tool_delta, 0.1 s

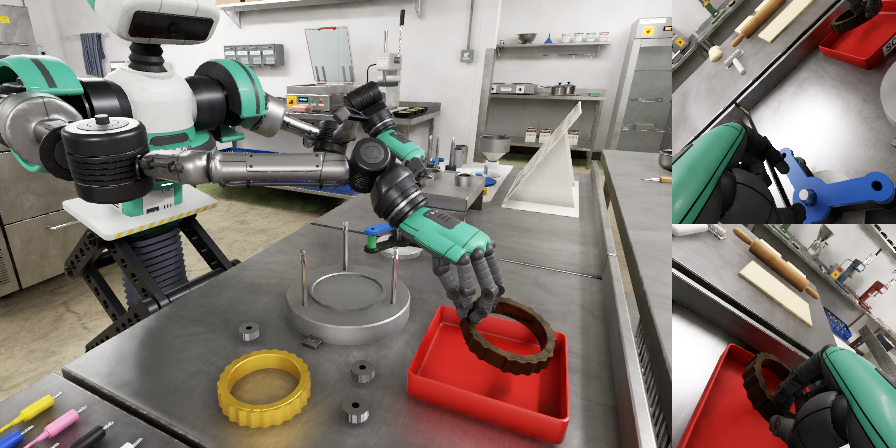R 171 283 465, 21 97 -14, 78 -25 -57, 7, tips 13 35 124, 21 57 126, 9 57 125, -12 61 122, -28 52 109. L 136 248 819, 4 100 -5, -79 6 61, 20, tips 15 -22 125, 15 -71 126, 7 -43 74, -10 -40 66, -21 -39 60. Base. Camera 369, 0 35 94, 100 0 0

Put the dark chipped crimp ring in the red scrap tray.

R500494524499500500493t503537481i498472486m496484491r500494498l500500500 L500500500500500500501t500500499i500500500m500499499r500500500l500500500 B500500500
